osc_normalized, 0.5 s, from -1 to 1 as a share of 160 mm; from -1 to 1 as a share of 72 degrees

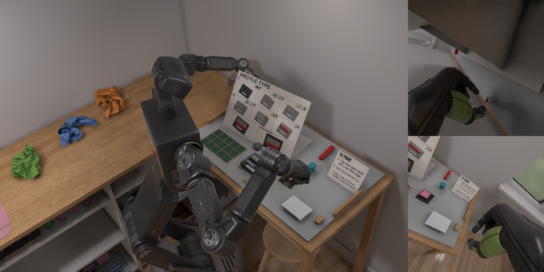R 340 -404 316, 0 -1 -100, 97 26 -1, 5, tips 15 32 124, 15 61 125, 6 43 74, -10 41 66, -21 39 59. L 586 355 64, 48 -3 -88, 0 100 -3, 15, tips 15 -26 125, 15 -67 126, 7 -43 74, -9 -40 66, -21 -39 59. Base. Camera -145 -1233 1438, 17 72 -67, 94 -32 -11

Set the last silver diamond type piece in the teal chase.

[0.000, 0.000, 0.000, 0.000, 0.000, 0.000, 0.89, 0.000, 0.000, 0.000, 0.000, 0.000, 0.000, 0.000, 0.000, 0.000, 0.000, 0.000, 0.000, 0.000, 0.000, 0.000, 0.009, 0.002, 0.003, -0.028, 0.122, 0.192, 0.69, 0.000, 0.000, 0.000, 0.000, 0.000, 0.000, 0.000, 0.000, 0.000, 0.000, 0.000, 0.000, 0.000, 0.000, 0.000, 0.000, 0.000, 0.000]
